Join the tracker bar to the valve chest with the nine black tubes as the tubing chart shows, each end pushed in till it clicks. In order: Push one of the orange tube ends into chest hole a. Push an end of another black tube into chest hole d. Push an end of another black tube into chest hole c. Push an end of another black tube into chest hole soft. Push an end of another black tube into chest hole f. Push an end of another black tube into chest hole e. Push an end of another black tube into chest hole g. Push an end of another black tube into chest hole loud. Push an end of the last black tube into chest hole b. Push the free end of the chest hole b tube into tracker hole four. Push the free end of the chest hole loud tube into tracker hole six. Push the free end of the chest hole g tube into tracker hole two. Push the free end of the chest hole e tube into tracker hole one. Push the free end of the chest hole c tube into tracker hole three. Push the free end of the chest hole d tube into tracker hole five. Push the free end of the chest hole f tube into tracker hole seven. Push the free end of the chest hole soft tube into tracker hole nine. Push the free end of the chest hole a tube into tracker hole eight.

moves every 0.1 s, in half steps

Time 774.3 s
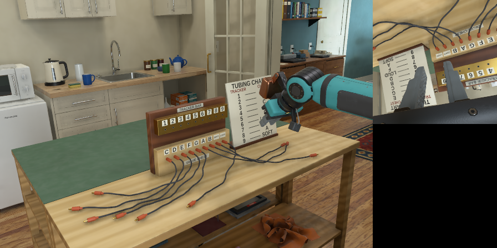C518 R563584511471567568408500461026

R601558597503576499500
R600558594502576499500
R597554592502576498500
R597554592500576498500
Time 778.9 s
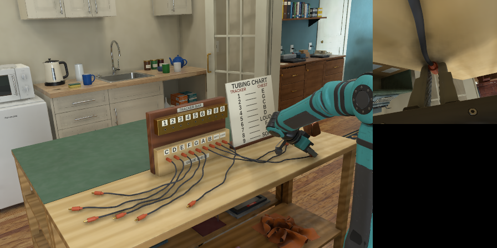C518 R629639569571567521471500596012

R497476497500498500500
R493456496500492500500
R475428492502482501500
R452404485502470501500
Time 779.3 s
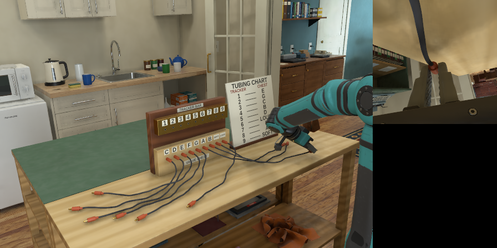C518 R627633568570567525466500594012

R422386480502456501500
R395380473500444500500
R373386469500436500500
R358396464500432500500
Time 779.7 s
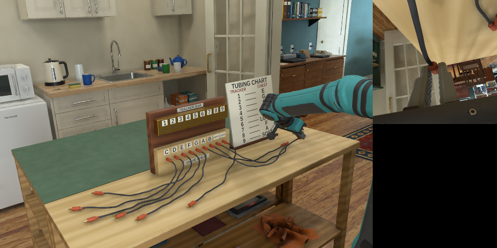C518 R611615564561567544441501581012

R350410463501428503500
R346420462500426503500
R345430462500426503500
R344438462501426502500
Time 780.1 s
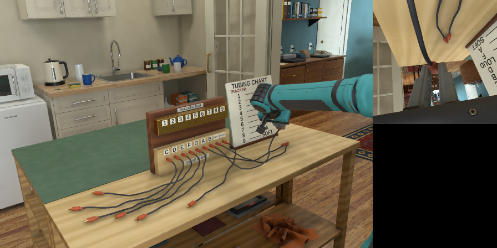C518 R587603559540567563415501553012

R342448462501426502500
R341454463499426503500
R340460464499426503500
R336464464499426503500
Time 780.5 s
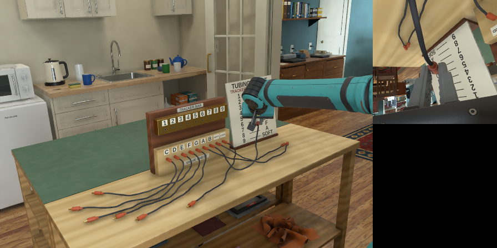C518 R563596553514567573402501517012

R332468464500424502500
R326472466500424502500
R321478467500424502500
R316484471500426502500
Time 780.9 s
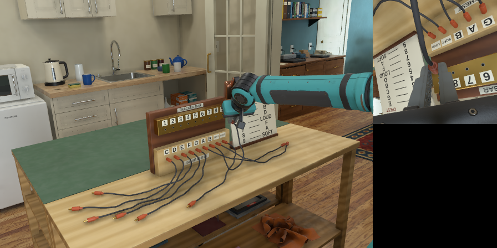C518 R536592548485567573402501478012

R317492477500430502500
R327502488499436504500
R354512503499448504500
R388520516498460504500
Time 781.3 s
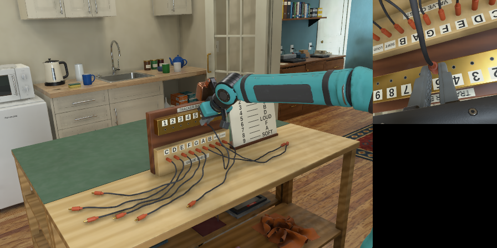C518 R510592546462567564415501448012

R428520521501474503500
R462514519
R485508511
hold
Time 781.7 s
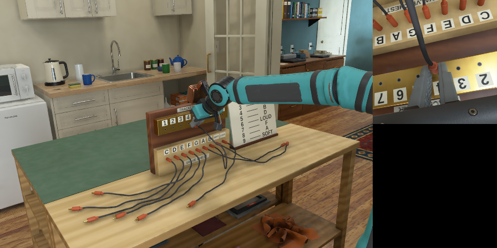C518 R503594549456567560419500441012

hold
hold
R501498498
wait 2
R500498500498500499500
R499498504497500498500
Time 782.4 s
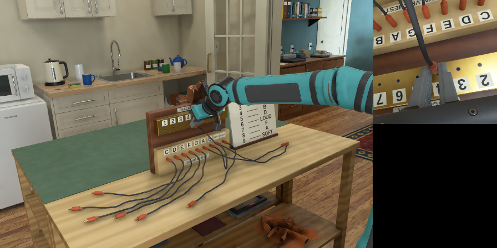C518 R503595549456567560419500441012

R497498508495500496500
R495496511
R493496510497500498500
R493496510
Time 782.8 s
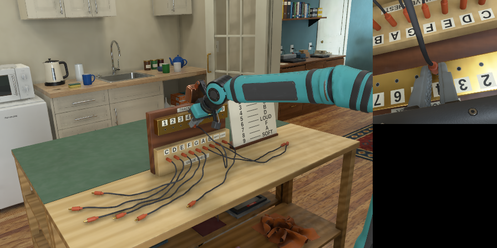C518 R502595550457569559419500441012

R492498511
R492498511
R492498511
R492496511
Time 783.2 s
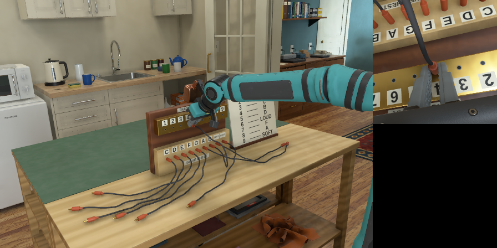C518 R500595552458569558419501441012

R492496511
R492498514
R492498511
R492498511
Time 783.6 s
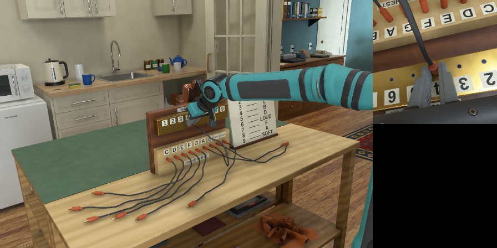C518 R499595554458570558419501441012

R495498506
R500498500
R501498498
hold
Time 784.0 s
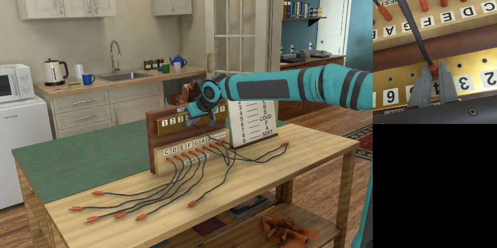C518 R499595554458570558419501441012

hold
R503498500500500503514
hold
hold
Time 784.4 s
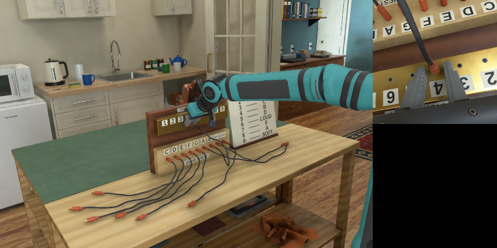C518 R499595554457569558419500441026

R502496497500500500500
R504494495
R509486487
R517476473
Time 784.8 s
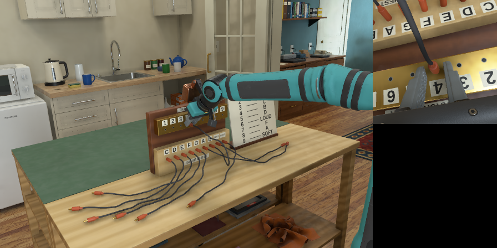C518 R499595554458569558419500441026

R529468447500496500500
R536466420500490500500
R539478400500472500500
R536492389500454500500
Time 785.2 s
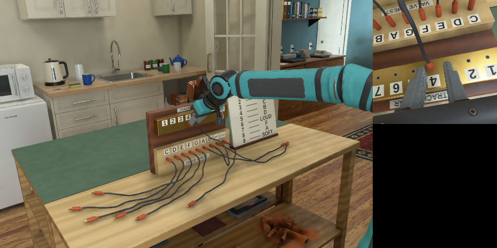C518 R504590542454569555424500435026

R529510390500438500500
R520520394500430503500
R513528400500426503500
R510532404500424503500
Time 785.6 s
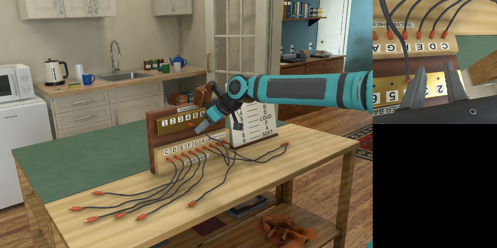C518 R507593528439569538447500415026

R505536410499424503500
R503536411499424503500
R500540415500424504500
R499542418499424502500
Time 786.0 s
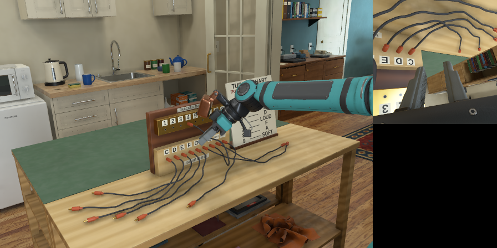C518 R507600512428569508489500401026

R497544419498424502500
R495548422498424502500
R493550424498424502500
R492556424498424502500
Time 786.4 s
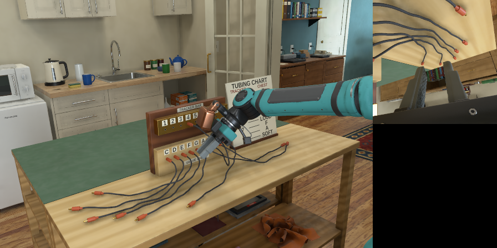C518 R506607500430568480528501404026

R489562425498424501500
R485568427497426501500
R483572437497430501500
R482574448497436501500
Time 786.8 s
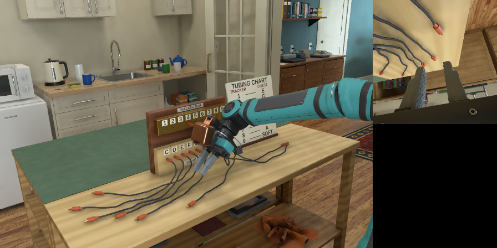C518 R504616490440568457559500419026

R486568465497448500500
R490560478497460500500
R496542490497474500500
R500524494
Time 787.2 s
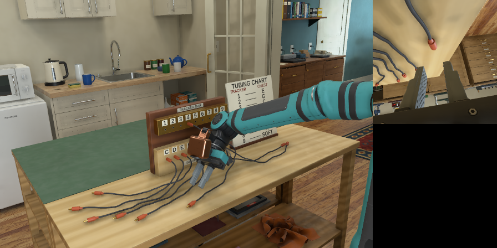C518 R502627486453567443577500436026

R502510496500494500500
hold
hold
hold
R492524486
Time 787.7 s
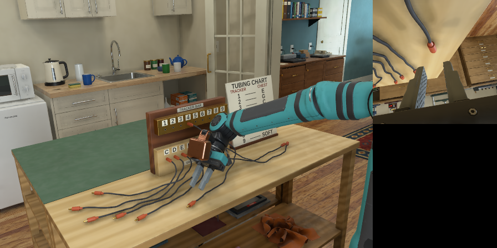C518 R502628486454567442578500437026

R482548474
R475562466500498500500
R477558468
R485540478
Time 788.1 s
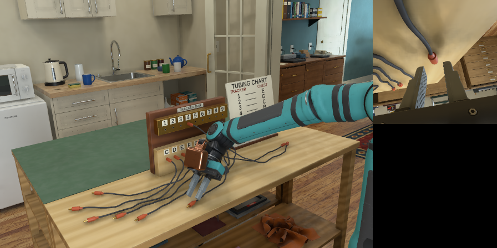C518 R499636482454567442578500438026

R493524488
R499510496
R500502497
hold
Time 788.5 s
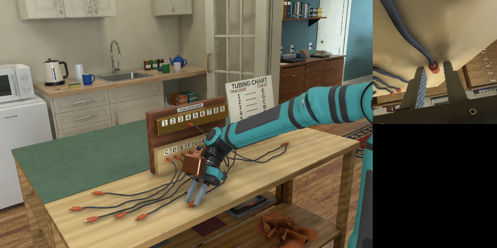C518 R498639480454567441579500438026

hold
R502498499
hold
R502498499500500500474
hold
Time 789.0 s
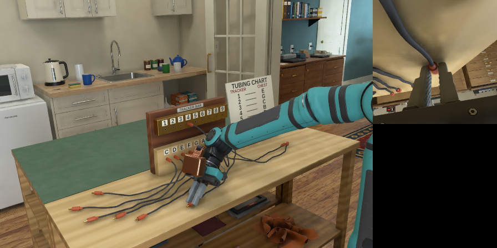C518 R497639480454567442579500438012

hold
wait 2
R502492499
R504486499
R507466499501506502500
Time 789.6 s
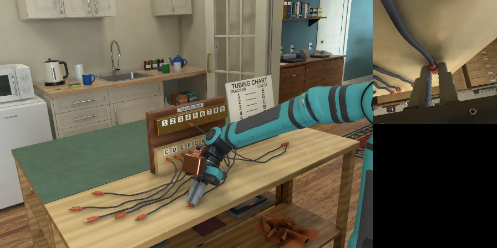C518 R498638480454567441579499438012

R513444500501516502500
R521416504501532502500
R532396510500546500500
R543384521500558500500
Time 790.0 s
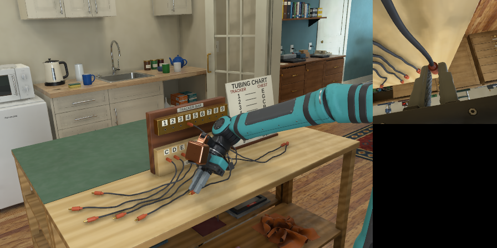C518 R501626481445567450567500426012

R551382533500566500500
R555390546500570500500
R556400559502572501500
R555410570502574501500
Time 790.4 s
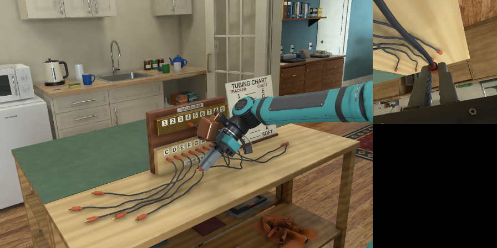C518 R509610489431567473536499407012

R553420578502574501500
R550430589502574501500
R546438595502574500500
R543446602502574500500
